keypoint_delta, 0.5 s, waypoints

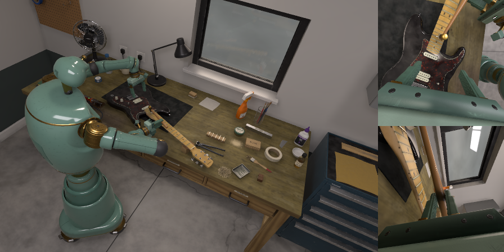R -51 1112 1168, 71 -2 70, -5 -100 2, 21. L -217 1023 1345, 21 97 -15, -58 0 -81, 90. Base. Camera 1225, 8 69 72, 99 -12 0

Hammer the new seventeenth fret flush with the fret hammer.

R499473500502484498506526496 L497499500501500500501500500 B500500500
